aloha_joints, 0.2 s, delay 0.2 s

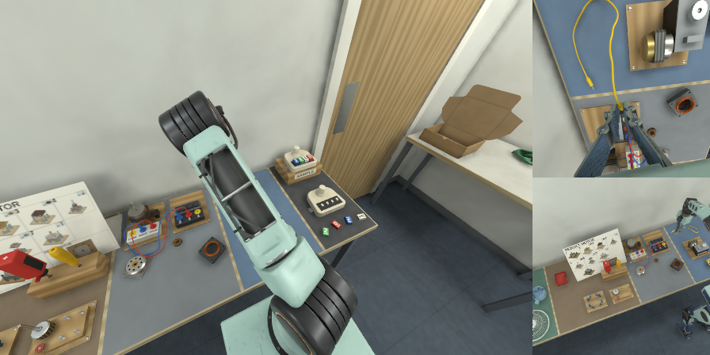R joints -20 52 -29 81 -141 -60 -120, 606 76 141, -3 19 -98, -99 -15 0, 10. Torso joints 438. Base. Camera -6 101 758, 65 -30 -70, -41 -91 0
[-0.357, 0.904, -0.509, 1.406, -2.454, -1.050, -2.097, 0.07, 0.438, 0.000, 0.000, 0.000]

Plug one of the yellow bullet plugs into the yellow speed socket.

[-0.910, 1.087, -0.851, 1.296, -2.739, -1.087, -1.577, 0.00, 0.438, 0.000, 0.000, 0.000]
